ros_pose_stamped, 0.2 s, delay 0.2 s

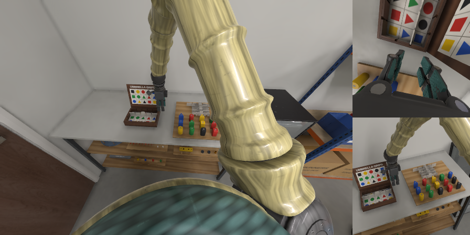R 762 -199 108, 1 1 -100, 88 -47 1, 44. Base. Head -24 46. Camera 124 -33 661, 64 -28 -72, -41 -91 0
pose: {position: {x: 0.7623, y: -0.1991, z: 0.1076}, orientation: {x: -0.857, y: -0.515, z: -0.006, w: 0.001}}
gripper: {position: 0.0440}
base: {forward: 0.0000, left: 0.0000, turn_left: 0.000}
head: {pan: -0.418, tilt: 0.799}

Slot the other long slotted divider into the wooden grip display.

pose: {position: {x: 0.7372, y: -0.3025, z: 0.1075}, orientation: {x: -0.857, y: -0.515, z: -0.004, w: 0.000}}
